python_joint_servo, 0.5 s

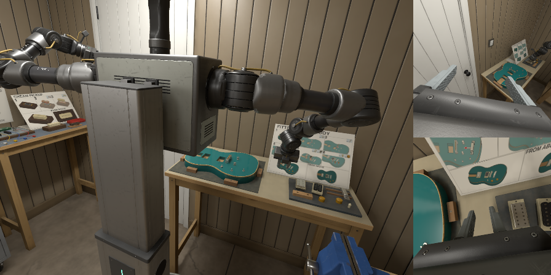R joints 83 66 -117 110 -31 -32 -62, 526 -424 966, 53 2 -85, 3 -100 0, 32. L joints 95 115 -57 113 -49 47 -106, 346 529 1435, 75 -59 -29, -66 -71 -25, 110. Torso joints 881. Base. Camera -499 -392 1422, 88 35 -33, 39 -92 6
right.servo_j([1.454, 1.149, -2.039, 1.925, -0.541, -0.551, -1.077])
right.gripper.move(0.032)
left.servo_j([1.663, 2.014, -0.991, 1.965, -0.855, 0.815, -1.850])
left.gripper.move(0.110)
torso.move(0.881)
base.move(0.000, 0.000, 0.000)

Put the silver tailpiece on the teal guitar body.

right.servo_j([1.426, 1.366, -2.013, 1.638, -0.436, -0.180, -1.417])
left.servo_j([1.663, 2.014, -0.992, 1.964, -0.855, 0.814, -1.851])
